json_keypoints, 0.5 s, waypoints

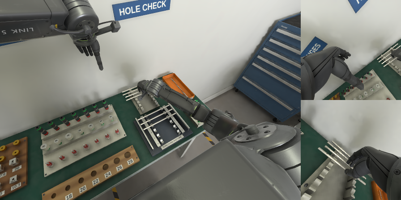R 606 -244 886, 23 1 -97, 97 2 23, 13, tips 12 26 104, 20 52 105, 5 52 105, -8 34 55, -18 33 49. L 562 -65 1197, 0 0 -100, -100 0 0, 81, tips 13 10 103, 18 -89 104, 3 -90 105, -11 -90 102, -24 -88 86. Base. Head -29 52. Camera 121 -38 1476, 54 -30 -79, -48 -88 0
{"right": {"points": [578.9, -244.7, 1002.7, 589.7, -244.4, 882.1, 622.0, -243.8, 889.5], "thumb": [12.4, 26.2, 104.4], "index": [19.8, 52.2, 105.3], "middle": [5.2, 51.8, 105.1], "ring": [-7.9, 33.7, 55.0], "little": [-18.2, 32.9, 49.4]}, "left": {"points": [562.4, -64.7, 1317.4, 511.8, -64.5, 1197.6, 612.4, -64.5, 1197.3], "thumb": [12.7, 10.3, 103.3], "index": [17.7, -89.0, 104.2], "middle": [3.3, -89.5, 105.2], "ring": [-10.5, -90.1, 102.1], "little": [-23.7, -87.9, 85.7]}, "base": [0.0, 0.0, 0.000], "head": [-0.499, 0.901]}

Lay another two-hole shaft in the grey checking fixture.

{"right": {"points": [585.1, -245.6, 980.7, 595.9, -245.2, 860.0, 628.2, -244.6, 867.5], "thumb": [12.6, 25.7, 104.2], "index": [19.8, 52.1, 105.3], "middle": [5.2, 51.8, 105.2], "ring": [-7.9, 33.8, 54.3], "little": [-18.1, 32.9, 49.5]}, "left": {"points": [562.2, -64.8, 1317.6, 511.6, -64.6, 1197.7, 612.2, -64.6, 1197.4]}, "base": [-0.1, -0.1, 0.000]}
